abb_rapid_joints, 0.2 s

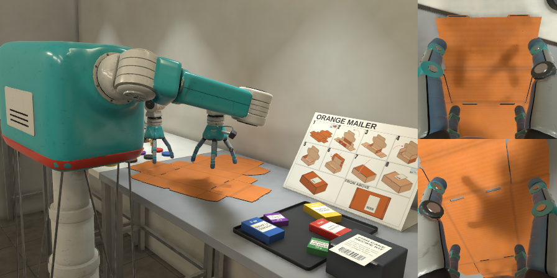R joints 68 36 -68 93 75 -89 -63, 463 -122 98, 1 0 -100, -65 76 0, 126, tips 0 -73 123, 72 0 123, 0 72 123, -72 0 123. L joints 67 46 -79 101 76 -78 -56, 431 182 51, -1 1 -100, 57 82 0, 126, tips 0 73 123, 73 0 123, 0 -73 123, -73 0 123. Torso joints 522. Base. Camera -453 -991 448, 70 68 -21, 71 -71 4
T_ROB_R: MoveAbsJ [68.4,35.7,-67.7,92.7,75.5,-88.7,-62.7], vmax, fine, tool0;
T_ROB_R: g_MoveTo 126.1;
T_ROB_R: Set_thumb [0.0,-72.6,123.2];
T_ROB_R: Set_index [72.4,0.0,123.3];
T_ROB_R: Set_middle [0.0,72.4,123.3];
T_ROB_R: Set_ring [-72.4,0.0,123.3];
T_ROB_L: MoveAbsJ [67.1,46.2,-78.7,101.2,76.3,-77.9,-56.0], vmax, fine, tool0;
T_ROB_L: g_MoveTo 126.1;
T_ROB_L: Set_thumb [0.0,72.7,123.1];
T_ROB_L: Set_index [72.8,0.0,123.1];
T_ROB_L: Set_middle [0.0,-72.8,123.1];
T_ROB_L: Set_ring [-72.8,0.0,123.1];
Set_torso [522.3];
Set_base [0.0,0.0,0.0];

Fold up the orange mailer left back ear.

T_ROB_R: MoveAbsJ [68.4,35.7,-67.7,92.6,75.5,-88.7,-62.7], vmax, fine, tool0;
T_ROB_R: Set_thumb [0.0,-72.5,123.2];
T_ROB_R: Set_index [72.3,0.0,123.3];
T_ROB_R: Set_middle [0.0,72.3,123.3];
T_ROB_L: MoveAbsJ [65.7,45.1,-79.6,99.8,74.4,-76.4,-56.2], vmax, fine, tool0;
